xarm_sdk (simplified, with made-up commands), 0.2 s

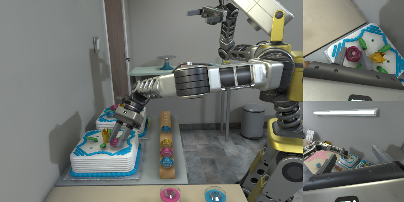R 353 -71 1360, 57 82 -9, 80 -53 27, 110. L 542 392 951, 27 58 -76, 91 -42 0, 43. Base. Camera 114 1044 1344, 38 -87 -31, -92 -38 -5
right.set_servo_cartesian([353.4, -70.6, 1360.1, 108.6, -73.6, 127.1])
right.set_gripper_position(850)
left.set_servo_cartesian([542.5, 391.6, 950.7, 179.8, -40.1, 65.2])
left.set_gripper_position(330)
base.move(0.0, 0.0, 0.0)

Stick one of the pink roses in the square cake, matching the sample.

left.set_servo_cartesian([542.5, 391.6, 948.5, 179.9, -40.1, 65.1])
left.set_gripper_position(312)
